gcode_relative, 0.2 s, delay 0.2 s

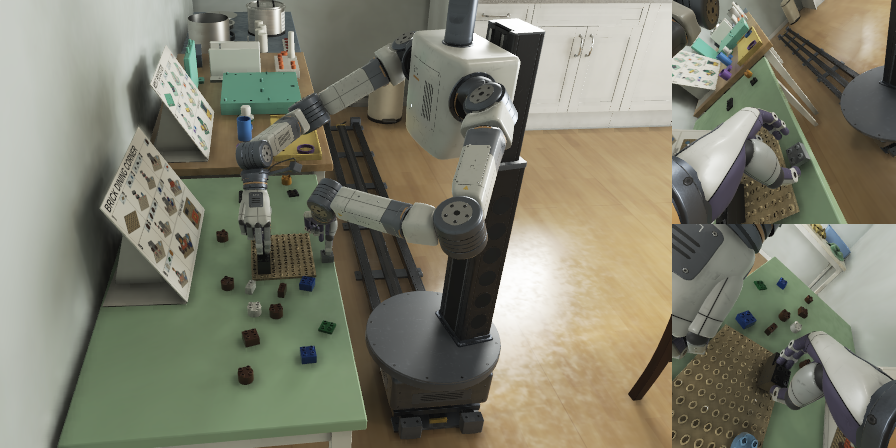R 586 120 67, 0 0 -100, 21 98 0, 33, tips 14 21 124, 23 68 125, 6 69 125, -10 41 56, -22 42 51. L 426 132 46, 0 0 -100, 17 99 0, 53, tips 15 -13 124, 23 -81 125, 6 -81 125, -10 -40 66, -21 -39 59. Base. Camera 807 1355 918, -27 -80 -53, -95 30 3

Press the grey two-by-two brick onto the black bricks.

T1 G91 G1 X-4.6 Y-13.9 Z19.0 A0.0 B0.0 C-3.2 S41.4
T1 M100 (thumb) 1.0 2.1 -0.1
T1 M100 (ring) 0.0 -1.0 2.8
T1 M100 (little) 0.0 0.4 1.1
T2 G91 G1 X0.0 Y0.0 Z0.0 A0.0 B0.0 C0.0 S53.2
